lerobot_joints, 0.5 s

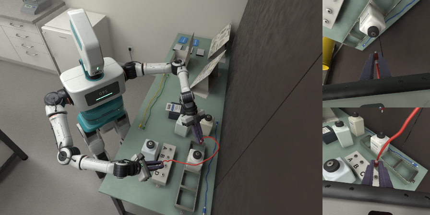R joints 67 14 -55 63 -87 64 137, 616 68 213, 14 79 -59, 98 -22 -5, 14. L joints 105 53 -95 89 -103 64 -145, 659 305 298, 62 -5 -78, 9 100 1, 14. Torso joints 387. Base. Camera 944 -240 1217, -50 42 -76, 61 79 5
{"right_j1.pos": 67.4, "right_j2.pos": 14.4, "right_j3.pos": -54.6, "right_j4.pos": 63.1, "right_j5.pos": -86.5, "right_j6.pos": 64.0, "right_j7.pos": 137.1, "right_grip.pos": 11, "left_j1.pos": 104.9, "left_j2.pos": 53.1, "left_j3.pos": -95.4, "left_j4.pos": 89.3, "left_j5.pos": -102.8, "left_j6.pos": 64.1, "left_j7.pos": -145.5, "left_grip.pos": 11, "t1.pos": 387.4, "forward.pos": 0.0, "left.pos": 0.0, "turn_left.pos": 0.0}

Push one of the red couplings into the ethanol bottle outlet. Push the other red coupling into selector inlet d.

{"right_j1.pos": 62.2, "right_j2.pos": 13.0, "right_j3.pos": -58.0, "right_j4.pos": 61.1, "right_j5.pos": -90.9, "right_j6.pos": 56.6, "right_j7.pos": 133.6, "right_grip.pos": 0, "left_j1.pos": 99.6, "left_j2.pos": 51.7, "left_j3.pos": -96.2, "left_j4.pos": 85.9, "left_j5.pos": -102.7, "left_j6.pos": 59.7, "left_j7.pos": -147.3, "left_grip.pos": 0, "t1.pos": 387.5, "forward.pos": 0.0, "left.pos": 0.0, "turn_left.pos": 0.0}
